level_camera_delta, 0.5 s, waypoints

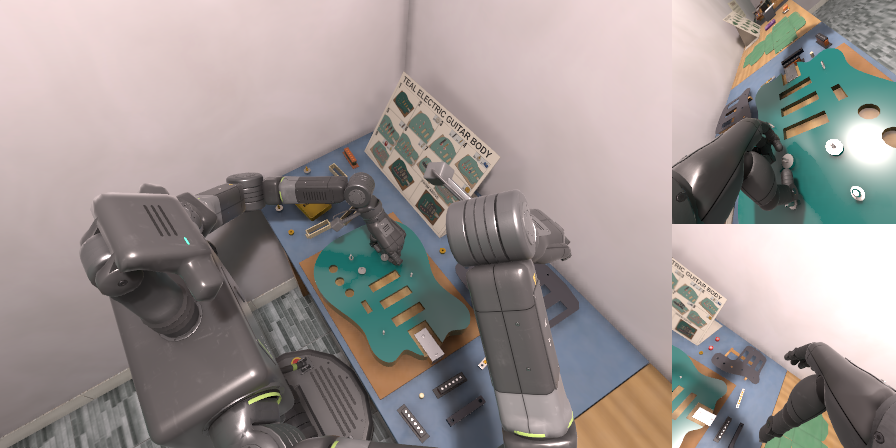R 205 550 282, 0 100 0, 86 0 51, 96, tips 15 -12 123, 21 106 124, 4 106 125, -13 107 122, -28 104 102. L 48 1006 538, -1 100 0, -69 -1 72, 16, tips 17 -25 106, 17 -69 108, 7 -43 74, -10 -40 65, -22 -39 59. Base. Camera 1890, -7 84 54, 100 9 0

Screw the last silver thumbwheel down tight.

R500500500500500500500 L499500501500375500499t499501500i499500500m500500500r500500501l500500501 B500500500
